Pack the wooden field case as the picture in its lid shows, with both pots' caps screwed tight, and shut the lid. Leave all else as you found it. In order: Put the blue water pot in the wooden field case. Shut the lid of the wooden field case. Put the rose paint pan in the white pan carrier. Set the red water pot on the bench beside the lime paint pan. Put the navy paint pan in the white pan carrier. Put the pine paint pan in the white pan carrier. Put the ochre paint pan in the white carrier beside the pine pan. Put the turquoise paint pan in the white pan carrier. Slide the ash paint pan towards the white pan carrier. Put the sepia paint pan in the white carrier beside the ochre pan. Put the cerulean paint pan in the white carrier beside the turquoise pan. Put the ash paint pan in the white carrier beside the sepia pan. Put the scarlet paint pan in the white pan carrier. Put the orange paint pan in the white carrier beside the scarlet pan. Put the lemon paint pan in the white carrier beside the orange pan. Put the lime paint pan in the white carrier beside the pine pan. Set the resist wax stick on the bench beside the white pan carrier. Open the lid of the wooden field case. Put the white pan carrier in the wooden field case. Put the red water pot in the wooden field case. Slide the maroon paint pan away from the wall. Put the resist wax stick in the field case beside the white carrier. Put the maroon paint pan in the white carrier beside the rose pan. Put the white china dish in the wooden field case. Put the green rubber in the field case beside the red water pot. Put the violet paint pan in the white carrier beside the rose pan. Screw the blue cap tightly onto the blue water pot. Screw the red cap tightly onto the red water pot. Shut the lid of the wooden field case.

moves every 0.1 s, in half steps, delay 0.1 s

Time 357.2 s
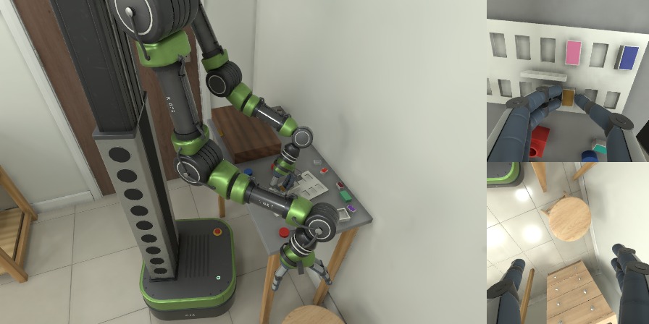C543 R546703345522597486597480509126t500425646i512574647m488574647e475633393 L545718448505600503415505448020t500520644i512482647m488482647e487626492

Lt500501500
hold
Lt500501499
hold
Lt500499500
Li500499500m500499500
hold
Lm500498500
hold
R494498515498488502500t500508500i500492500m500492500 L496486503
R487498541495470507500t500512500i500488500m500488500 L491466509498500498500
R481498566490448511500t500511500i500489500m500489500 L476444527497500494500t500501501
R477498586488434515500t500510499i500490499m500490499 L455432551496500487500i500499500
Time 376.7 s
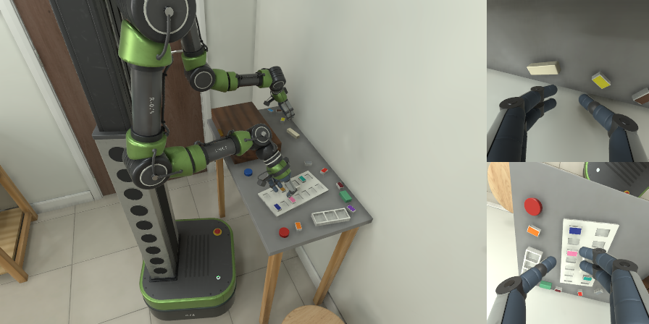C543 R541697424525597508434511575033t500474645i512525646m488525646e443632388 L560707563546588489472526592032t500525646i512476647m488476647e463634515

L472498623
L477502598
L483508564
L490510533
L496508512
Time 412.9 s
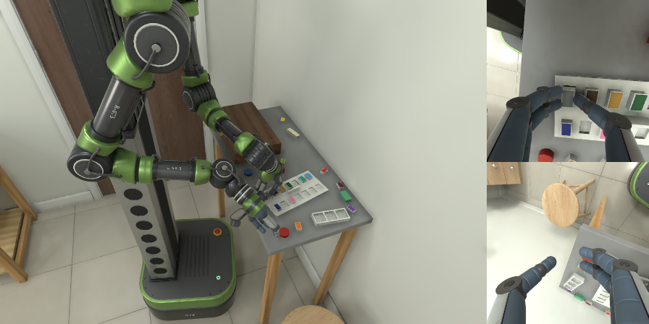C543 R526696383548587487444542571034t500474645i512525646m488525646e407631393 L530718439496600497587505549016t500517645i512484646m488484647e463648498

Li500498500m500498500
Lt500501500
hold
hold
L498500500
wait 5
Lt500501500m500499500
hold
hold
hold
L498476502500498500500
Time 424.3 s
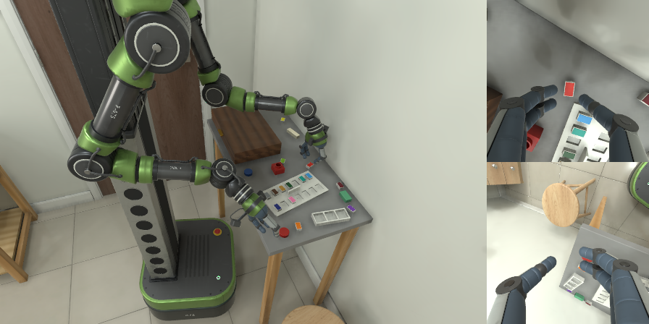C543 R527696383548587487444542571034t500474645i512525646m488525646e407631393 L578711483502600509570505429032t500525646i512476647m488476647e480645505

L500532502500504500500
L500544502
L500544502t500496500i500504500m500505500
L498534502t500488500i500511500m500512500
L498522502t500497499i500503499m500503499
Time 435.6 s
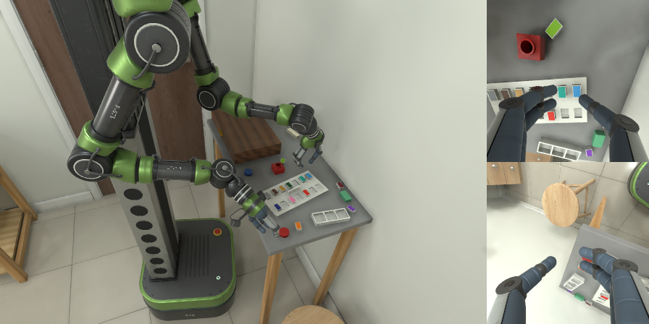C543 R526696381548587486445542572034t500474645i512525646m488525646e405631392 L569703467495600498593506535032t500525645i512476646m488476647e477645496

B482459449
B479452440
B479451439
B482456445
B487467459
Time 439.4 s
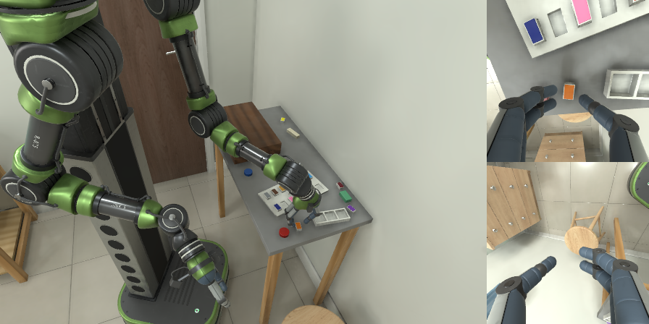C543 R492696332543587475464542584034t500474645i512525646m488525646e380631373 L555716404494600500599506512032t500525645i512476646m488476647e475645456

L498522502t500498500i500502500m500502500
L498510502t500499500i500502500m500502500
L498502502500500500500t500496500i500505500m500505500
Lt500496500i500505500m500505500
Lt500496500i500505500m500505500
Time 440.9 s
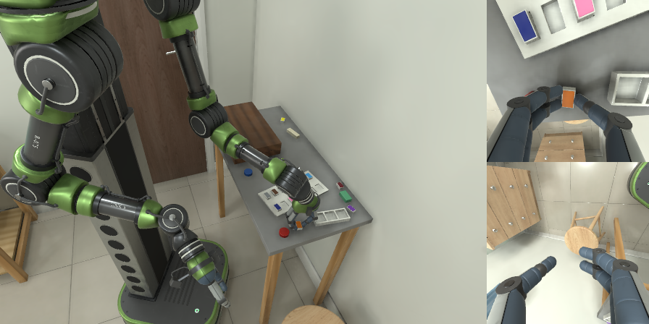C543 R492696332543587475464542584034t500474645i512525646m488525646e380631373 L556717405495600499599505512015t500517645i512485646m488485647e475645457

L541458595500474500500
L551472612500468500500
L552484618500466500500
L554492620500466500500
L552496618502466500500
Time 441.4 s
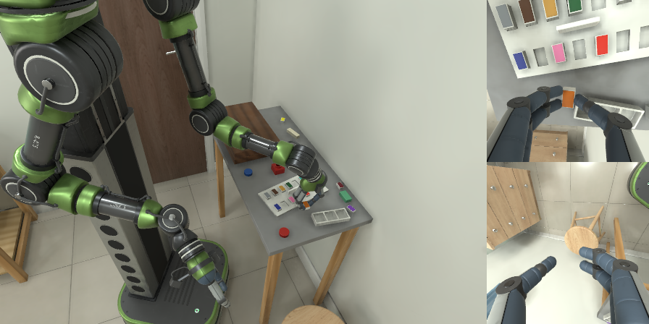C543 R492696332543587475464542584034t500474645i512525646m488525646e380631373 L565710426495600497595506532015t500517645i512485646m488485647e476646463

L552498616502468500500
L543500599502472500500
L532506572502480498500
L518510544502488498500
L507510521
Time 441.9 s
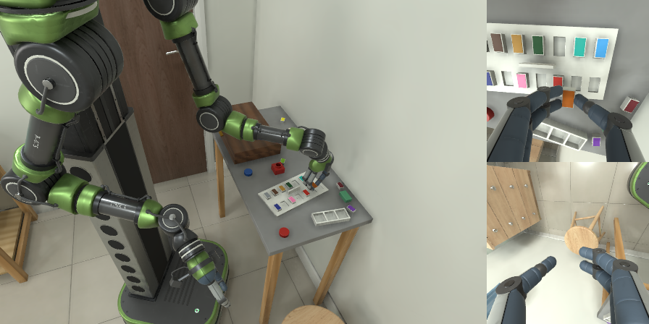C543 R492696332543587475464542584034t500474645i512525646m488525646e380631373 L575711446495600497586506551015t500517645i512485646m488485647e481645465

L501506508500498500500
hold
hold
hold
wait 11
L498510498500502500500
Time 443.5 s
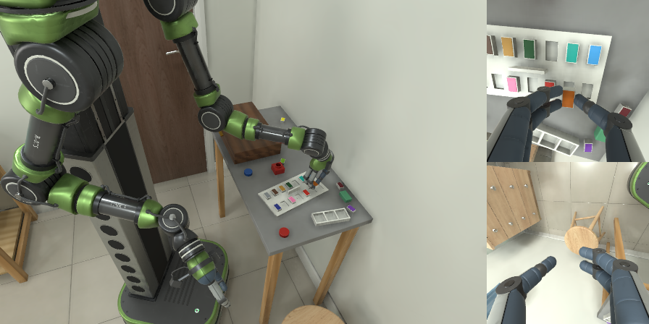C543 R492696332543587475464542584034t500474645i512525646m488525646e380631373 L576712448495600497585506552015t500517645i512485646m488485647e481645466

L497520496500504500500
L499528496
L500530498
L500522500
L498514500
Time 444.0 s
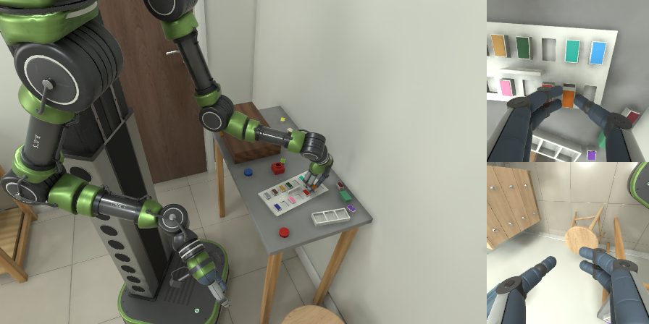C543 R492696332543587475464542584034t500474645i512525646m488525646e380631373 L576717448495600497586506550015t500517645i512485646m488485647e482644465

L498506502
hold
hold
Lt500495498i500504499m500505498
Lt500498500i500502500m500502500
Lt500501500i500499500m500499500
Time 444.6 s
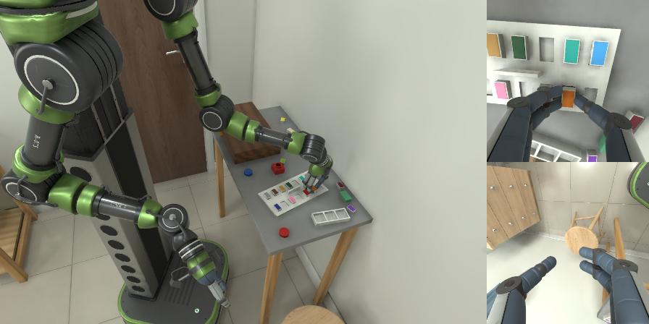C543 R492696332543587475464542584034t500474645i512525646m488525646e380631373 L576718448495600497586506551015t500517645i512485646m488485647e482644465

Lt500502500i500498500m500498500
Lm500498500
hold
Li500499500m500498500
Li500499500m500498500
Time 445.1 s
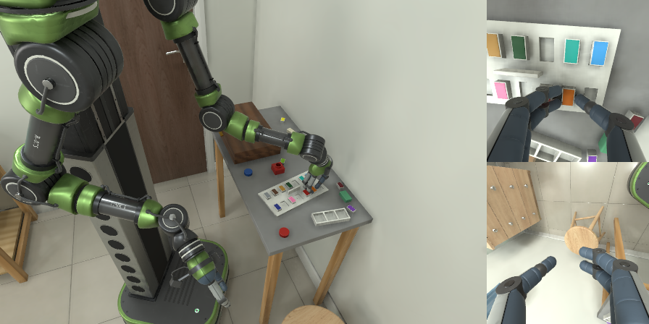C543 R492696332543587475464542584034t500474645i512525646m488525646e380631373 L576718448495600497586506551020t500519645i512482646m488482647e482644465

Lt500501501i500498500
hold
Lt500501500i500499500
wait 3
L497478510500496498500m500499500
L494458527500490498500
L488452564500478498500
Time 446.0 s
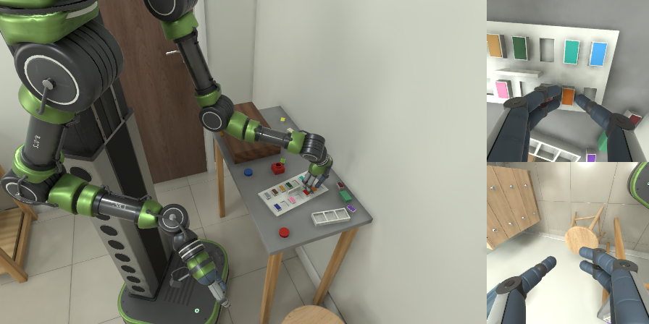C543 R492696332543587475464542584034t500474645i512525646m488525646e380631373 L576715449496600497585505552022t500520645i512481646m488481647e481645466

L483460597499468496500
L478476622499462496500
L477484632499460496500
L477490634499460496500
L477494634499462496500t500505500i500495500m500496500
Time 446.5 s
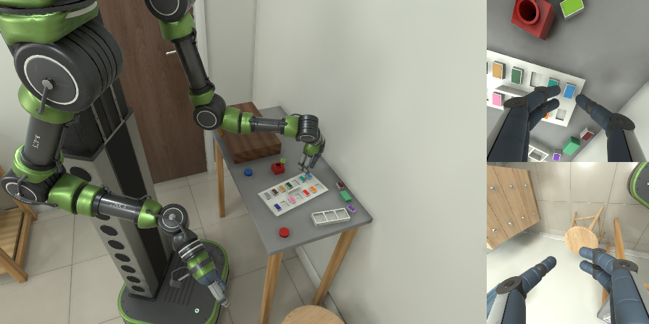C543 R492696332543587475464542584034t500474645i512525646m488525646e380631373 L572710473500600495569504572023t500520645i512481646m488480647e474647472

L477496634499464496500t500510500i500490500m500490500
L477496634500466498500
L477496634500470498500i500494500
L477496634500472498500
L477496634500474498500
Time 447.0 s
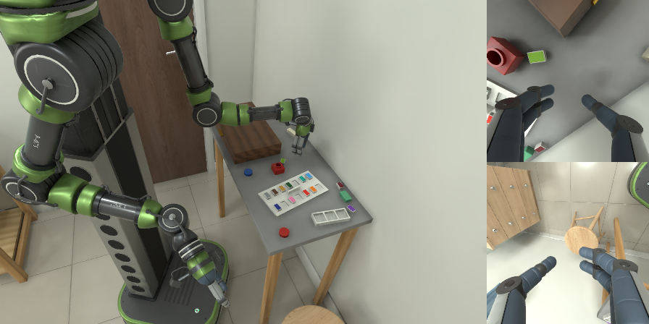C543 R492696332543587475464542584034t500474645i512525646m488525646e380631373 L568709502503600494549504587042t500530645i512471647m488471647e472647476

L477496634500476498500
L477496632500478498500
L477496634502482498500
L477494634502484498500
L477494634500486498500
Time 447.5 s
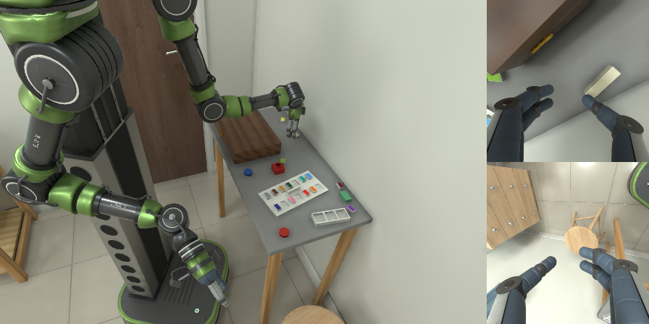C543 R492696332543587475464542584034t500474645i512525646m488525646e380631373 L563709530506600494535504593042t500530645i512471647m488471647e475646483

L477494632500488500500
L477496632500490500500
L477496632502492500500
L478496626
L481500601
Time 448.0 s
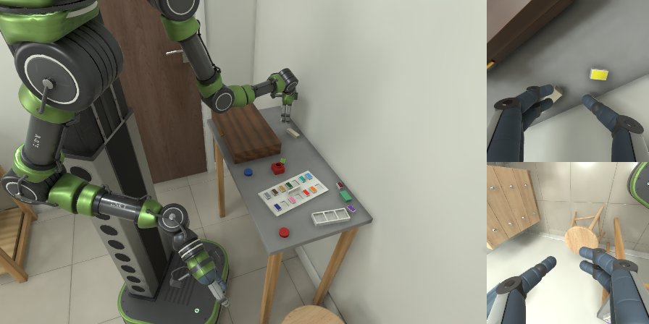C543 R492696332543587475464542584034t500474645i512525646m488525646e380631373 L559708559506600493529504596042t500530645i512471647m488471647e482643494

L487506570
L491510538
L496508515
L498508500
L498506498
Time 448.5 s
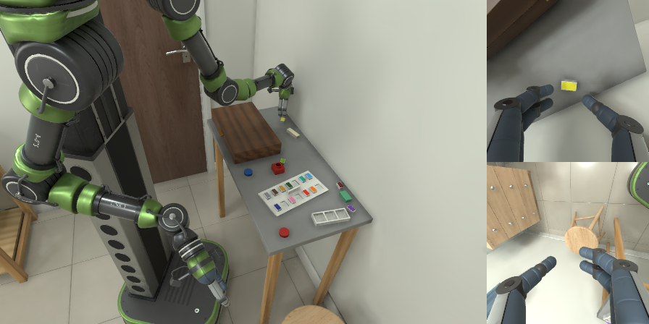C543 R492696332543587475464542584034t500474645i512525646m488525646e380631373 L557710568506600494528504596042t500530645i512471647m488471647e484640499

hold
hold
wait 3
L499496496
hold
hold
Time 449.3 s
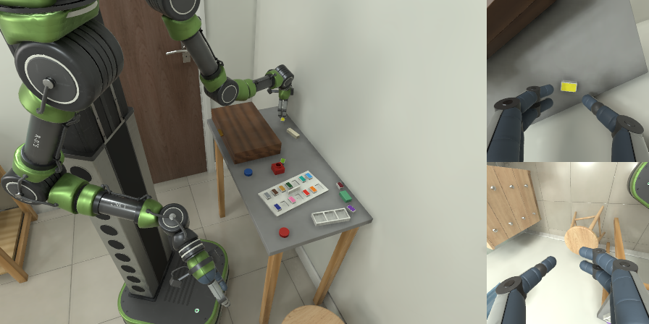C543 R492696332543587475464542584034t500474645i512525646m488525646e380631373 L557711568506600494528504596042t500530645i512471647m488471647e484641499

hold
L500516498
L500532498
L500544498
L500544498t500496500i500504500m500505500
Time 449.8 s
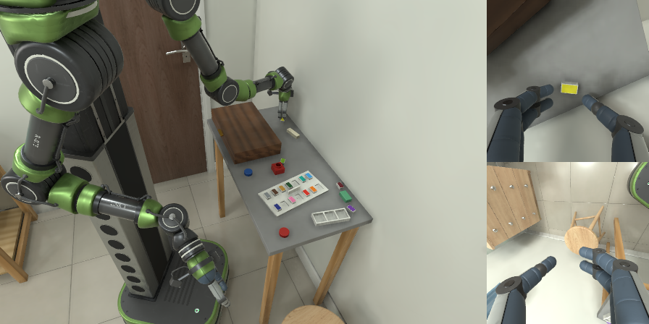C543 R492696332543587475464542584034t500474645i512525646m488525646e380631373 L557715568506600494528504596042t500530645i512471647m488471647e485640500

L500534498t500489500i500511500m500511500
L498522498t500497499i500503499m500503499
Lt500499500i500502500m500503499
Lt500500501m500501500
Lt500496500i500504500m500504500
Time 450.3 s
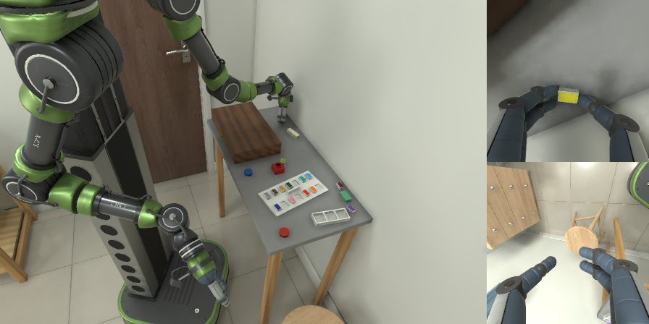C543 R492696332543587475464542584034t500474645i512525646m488525646e380631373 L558720568506600494528504596031t500525645i512476646m488477646e486639500

Lt500498500i500503500m500502500
Lt500496500i500505500m500504500
Lt500497499i500501499m500502499
Lt500494498i500503499m500504499
Lt500491497i500505498m500505498
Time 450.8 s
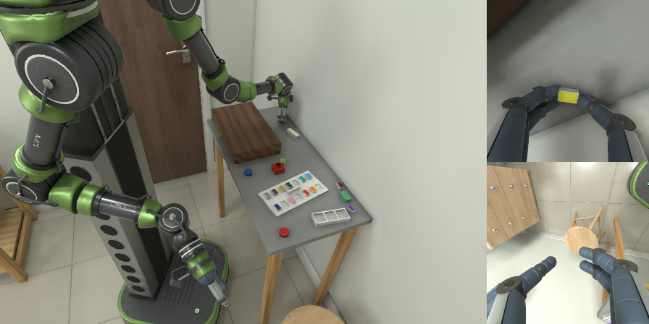C543 R492696332543587475464542584034t500474645i512525646m488525646e380631373 L557720568506600494528504596025t500521645i512478646m488481646e486639500

Lt500493498
Lt500493498i500508498m500504499
L499486494500498500500i500510498
L498464486
L499448460500492500500i500510497m500501500
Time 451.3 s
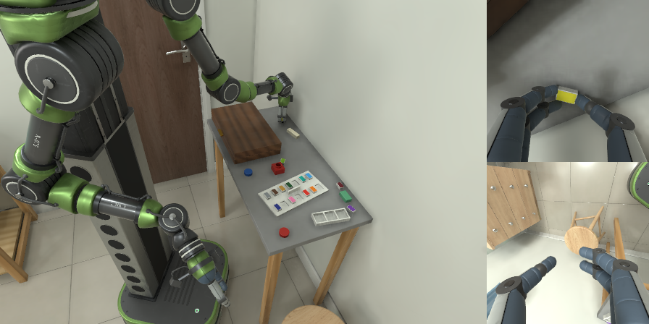C543 R492696332543587475464542584034t500474645i512525646m488525646e380631373 L558718567506600494528504596021t500519644i512478647m488485645e485640500

L500448423500484500500
L504458391500476500500
L507472372500474500500
L510484365500472500500
L512492365500472500500
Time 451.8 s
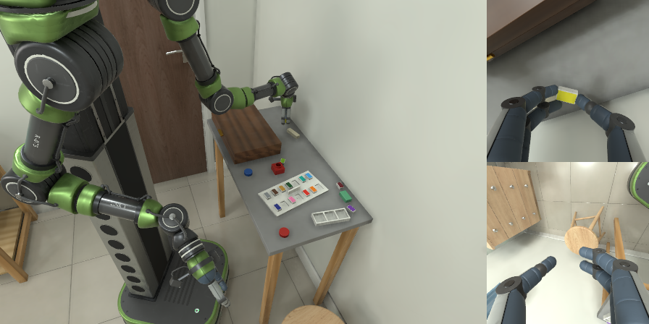C543 R492696332543587475464542584034t500474645i512525646m488525646e380631373 L559710546507600496513503599021t500519644i512478647m488485645e478645488

L515496367500472502500
L517498367498472502500
L521498366498472500500
L523500366498472500500
L527498367498472500500
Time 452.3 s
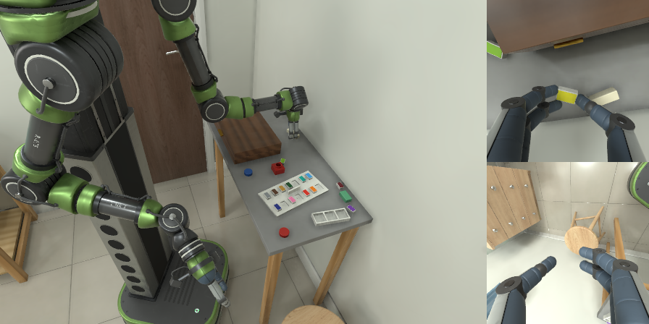C543 R492696332543587475464542584034t500474645i512525646m488525646e380631373 L563710517508600498492503600021t500519644i512478647m488485645e477646479

L529498369498472500500
L531498369498474500500
L533500369500474500500
L535498370500474500500
L537498370498474500500
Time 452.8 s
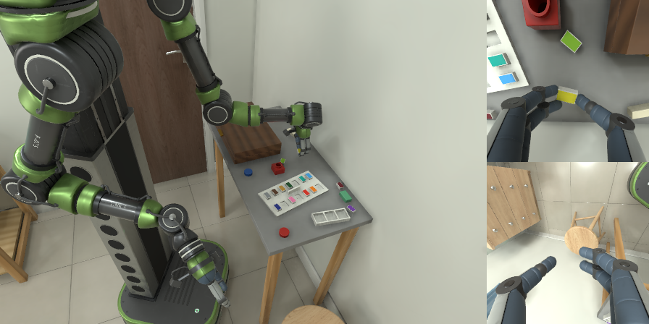C543 R492696332543587475464542584034t500474645i512525646m488525646e380631373 L570710490509600500472503596021t500519644i512478647m488485645e484644473

L539496372498474500500
L541496371498474500500
L544496375498476500500i500511497
L544498377498476498500
L539500396498480498500
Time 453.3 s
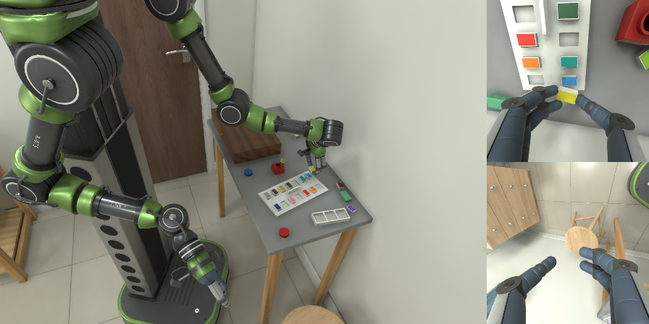C543 R492696332543587475464542584034t500474645i512525646m488525646e380631373 L579710462509600501455503589021t500519644i512478647m488485645e499637464

L528506424498484500500
L516510453498490500500
L507510479
L501506494
hold
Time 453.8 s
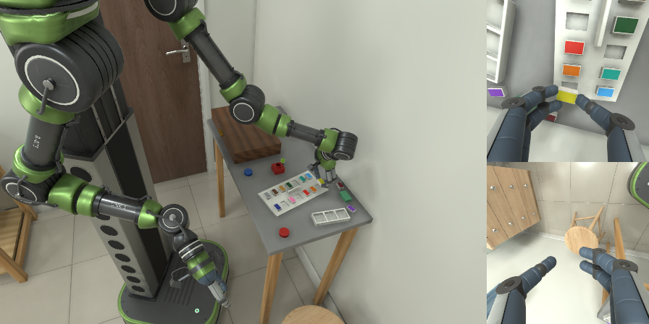C543 R492696332543587475464542584034t500474645i512525646m488525646e380631373 L583712452509600501448504585021t500519644i512478647m488485645e508631459

hold
L498500500
hold
Lt500494499m500500501
hold
hold
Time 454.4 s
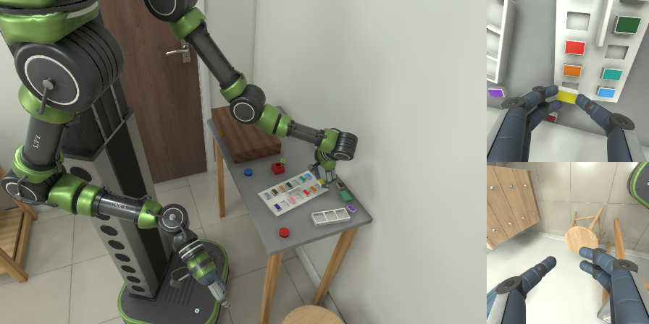C543 R492696332543587475464542584034t500474645i512525646m488525646e380631373 L583712452509600501448504585021t500520645i512478647m488485646e508631459

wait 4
L496498503
hold
hold
L498500502
hold
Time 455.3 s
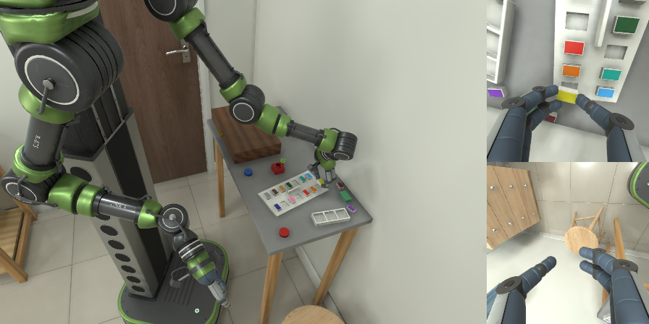C543 R492696332543587475464542584034t500474645i512525646m488525646e380631373 L583712452509600501448504585021t500520645i512478647m488485646e507631459

hold
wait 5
Lt500495499m500499500
L498500502500492500500
L501506504500476500500t500495498
L501514506500468500500i500509497
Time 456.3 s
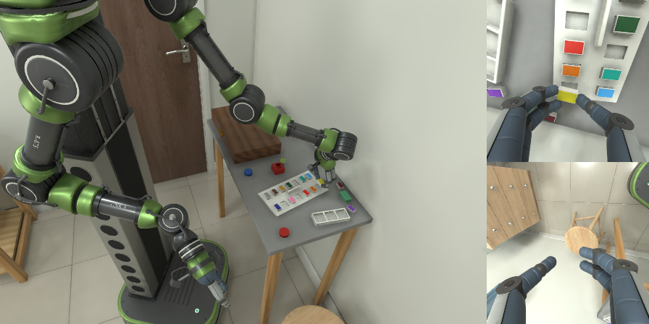C543 R492696332543587475464542584034t500474645i512525646m488525646e380631373 L583712452509600501446504584021t500520646i512479647m488485646e509630459

L501524506500472500500
L499528504
L499526504t500494498i500510496
L498516502t500493498i500511496m500501500
hold
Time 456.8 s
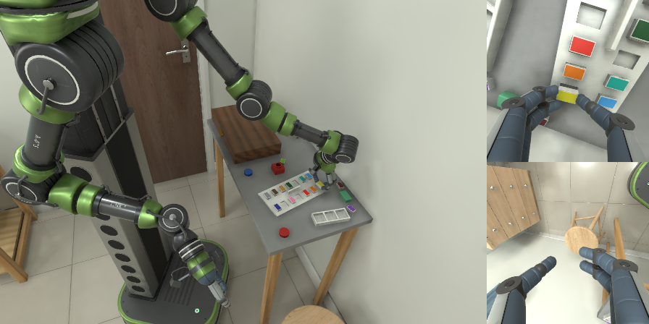C543 R492696332543587475464542584034t500474645i512525646m488525646e380631373 L583717453508600502434504575021t500520645i512479646m488484646e514626458

hold
hold
Lt500496499i500506498
Lt500499500i500501500
Lt500501500i500499500m500498500
Lt500503500i500498500m500497500
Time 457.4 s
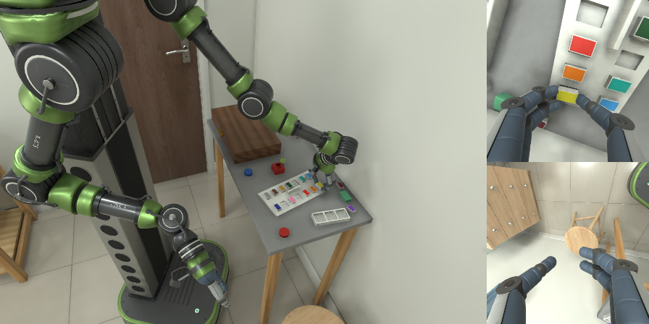C543 R492696332543587475464542584034t500474645i512525646m488525646e380631373 L583718453509600502434504575022t500521645i512478646m488485646e514626458

Lt500504500i500497500m500495500
Li500497500
Lt500502500i500499500m500494500
Lt500502500
Lm500496501
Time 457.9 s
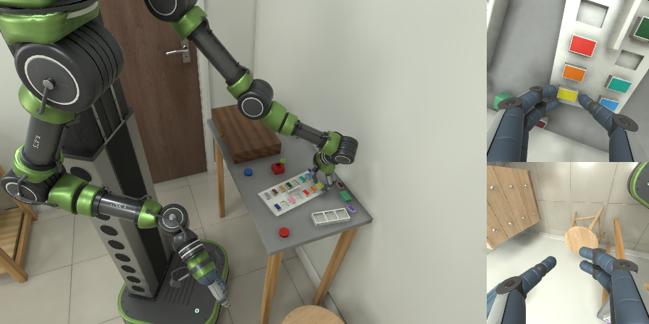C543 R492696332543587475464542584034t500474645i512525646m488525646e380631373 L583718453509600502434504575031t500525645i512475646m488478646e514626458

hold
hold
L495478505500504500500
L483458510502510500500
L457446526502526502500
L431444539503544504500
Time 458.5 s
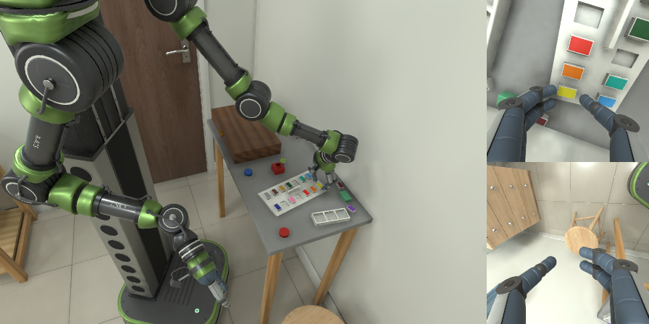C543 R492696332543587475464542584034t500474645i512525646m488525646e380631373 L582714454509600502437504578034t500526645i512475646m488475647e507632460

L408450555503556506500
L399454560503564508500
L394462565503566508500
L394466565503568508500
L394468565503568506500
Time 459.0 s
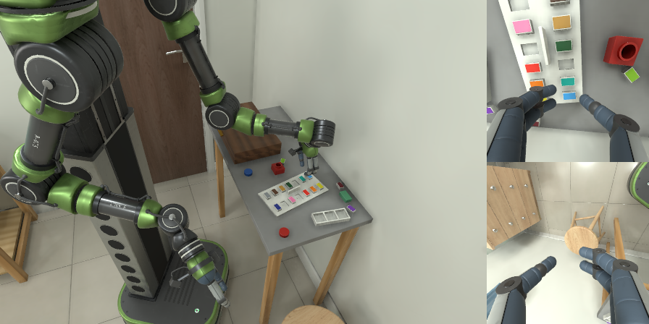C543 R492696332543587475464542584034t500474645i512525646m488525646e380631373 L563704465505600500474501597034t500526645i512475646m488475647e478646468

L396468564503568506500
L397468560503566506500
L405470557503562504500
L423476546501550504500
L444484534500536502500
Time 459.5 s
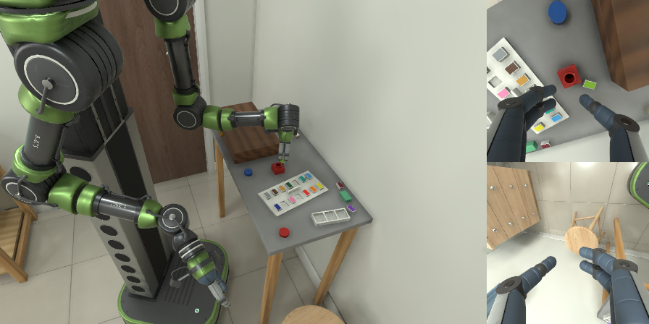C543 R492696332543587475464542584034t500474645i512525646m488525646e380631373 L542698478501600500522500598034t500526645i512475646m488475647e451649474

L468492518500522502500
hold
hold
hold
hold
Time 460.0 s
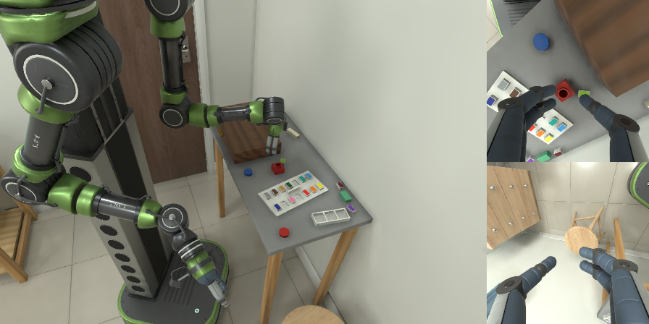C543 R492696332543587475464542584034t500474645i512525646m488525646e380631373 L537697481500600500534500594034t500526645i512475646m488475647e445648475

hold
hold
B500500507
B499499520
B499499535
B499500548
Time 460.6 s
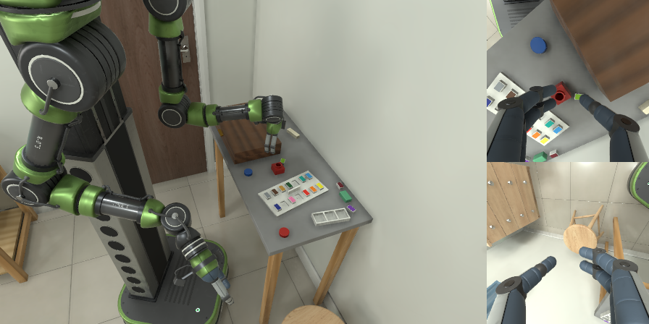C543 R497696336544587478460542582034t500474645i512525646m488525646e382631371 L533697487500600500529500596034t500526645i512475646m488475647e442648475

B499500559
B498499568
B498499573
B498499575
B498499574
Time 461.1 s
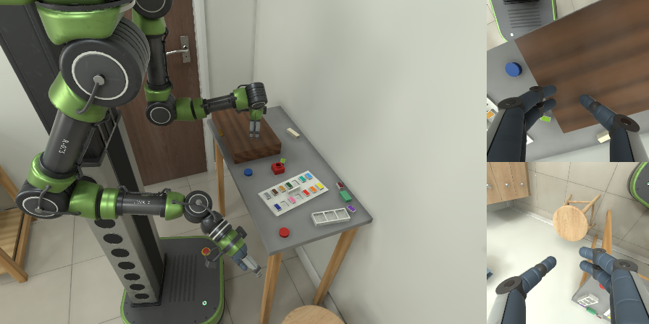C543 R515696356549587489441542569034t500474645i512525646m488525646e396631362 L513697512500600500504500600034t500526645i512475646m488475647e428648478

B498499570
L500498500 B498500563
B498500553
B499500541
B499499527
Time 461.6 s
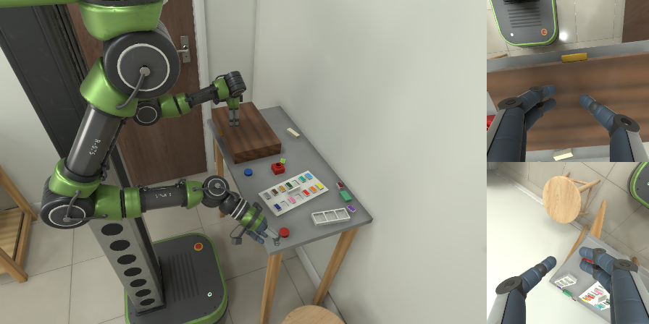C543 R526696377550587500428542555034t500474645i512525646m488525646e408631357 L491696529500600500483500599034t500526645i512475646m488475647e415649477

B500500512
B504499509
B512497518
B521494533
B529493547
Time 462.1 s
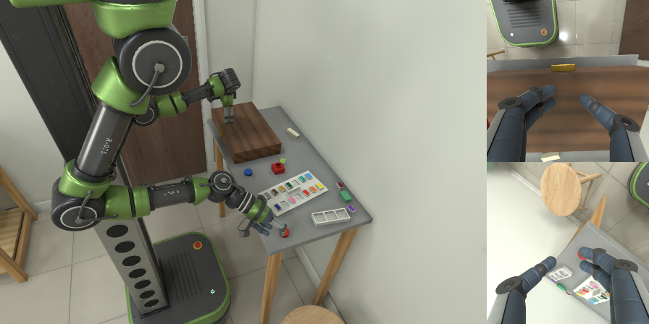C543 R533696385550586504424542549034t500474645i512525646m488525646e418631356 L487696534501600500476500597034t500526645i512475646m488475647e416649477

B537492559
B542491567
B545490572
B546490574
B545491573
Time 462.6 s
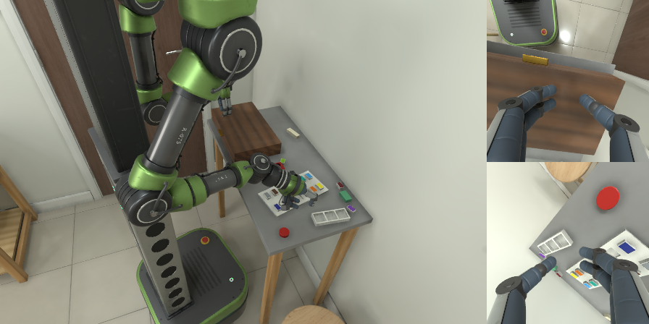C543 R562696418547587516414542529034t500474645i512525646m488525646e456631362 L481696551500600500453500588034t500526645i512475646m488475647e425649478

B542492569
B537492561
B530493550
B522495537
B514497522
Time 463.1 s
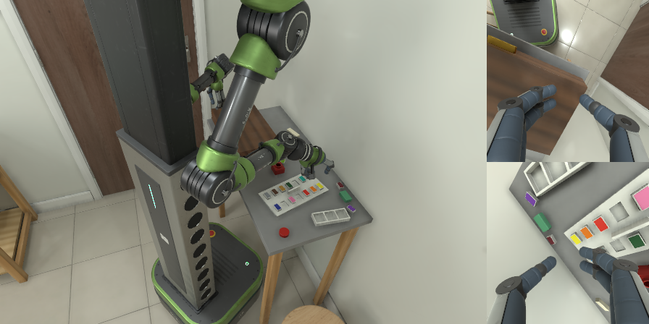C543 R578696451543587525410542511034t500474645i512525646m488525646e486631373 L471697564500600500436500576034t500526645i512475646m488475647e431648481

hold
hold
hold
hold
hold
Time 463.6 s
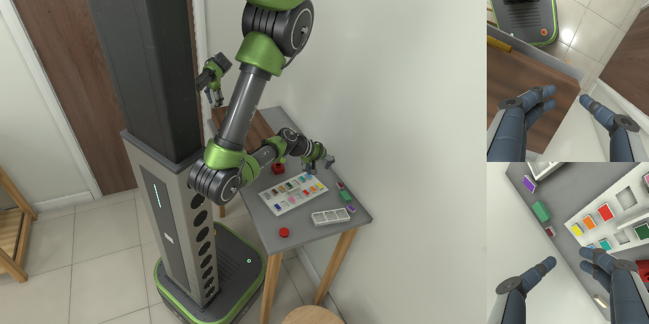C543 R578696452543587526410542510034t500474645i512525646m488525646e488631375 L470696564500600500435500576034t500526645i512475646m488475647e431648481

R490504520499504508500t500501500i500499500m500499500
R473508540496508518500t500502500i500498500m500498500
R452510566493512528500t500499500i500501500m500501500
R439514583489516536500t500503500i500498500m500498500
R429518595487518540500t500500501i500500501m500500501
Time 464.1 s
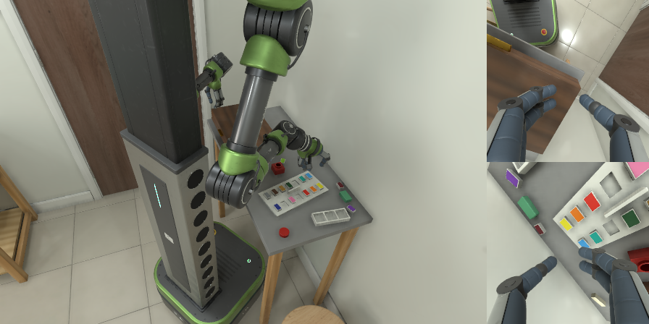C543 R572698461533592521406530514032t500475645i512524646m488524646e502636375 L470696564500600500435500576034t500526645i512475646m488475647e432649481

R424520599485520544500i500499500m500499500
R424520602483520545500t500499500m500501500
R424522599482520543500
R429528595483518540500
R438536584483516535500
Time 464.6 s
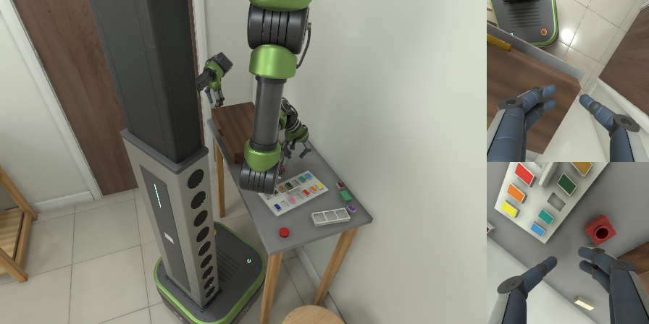C543 R556703482506600507404504527031t500475645i512523646m488524647e518647399 L470696565500600500435500576034t500526645i512475646m488475647e432649481

R456540558489512526500i500501500
R476540531
R492530509m500499500
R498518501
hold
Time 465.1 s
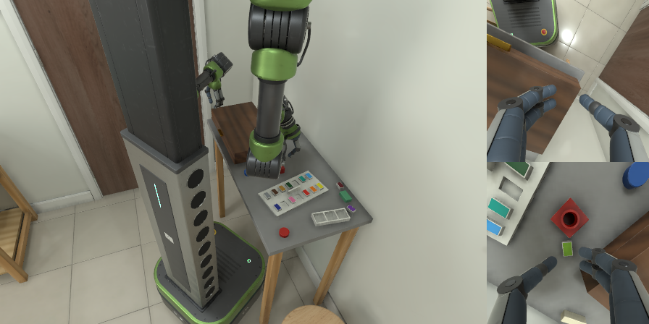C543 R550711490495600502405495532032t500475645i512524647m488524647e520649410 L470696565500600500435500576034t500526645i512475646m488475647e431648481

hold
hold
R498518497
R498534497
R496546495
R498546497500500500500t500504500i500496500m500496500
